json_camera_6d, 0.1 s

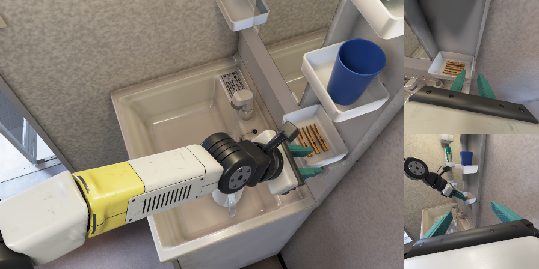R 224 246 580, 18 -70 69, 96 -2 -27, 110. L 219 56 790, 70 5 71, 32 87 -38, 34. Camera 1915, -1 -47 -88
{"right": {"position": [0.224, 0.246, 0.580], "rotation": [-0.206, -0.713, -0.671, 0.962, -0.022, -0.271], "gripper": 0.110}, "left": {"position": [0.219, 0.056, 0.790], "rotation": [0.634, -0.493, -0.596, 0.323, 0.869, -0.375], "gripper": 0.034}}

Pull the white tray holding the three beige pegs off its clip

{"right": {"position": [0.224, 0.246, 0.580], "rotation": [-0.206, -0.712, -0.671, 0.962, -0.023, -0.272], "gripper": 0.110}, "left": {"position": [0.225, 0.056, 0.795], "rotation": [0.633, -0.495, -0.595, 0.327, 0.868, -0.374], "gripper": 0.034}}
